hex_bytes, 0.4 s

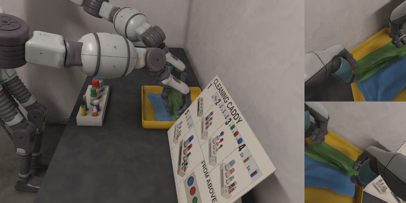R 122 546 807, -4 100 1, 100 4 2, 24, tips 21 36 153, 30 80 155, 6 81 155. L 133 544 1004, -3 100 -1, -100 -3 -3, 23, tips 22 -36 153, 30 -80 155, 6 -80 154. Base. Camera 611, 3 54 84, 100 -6 0

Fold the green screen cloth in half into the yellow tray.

7FB837870800800800CB98008008008008008008008008008027ED8787EF807800CF2800800800800800800800800800800800800
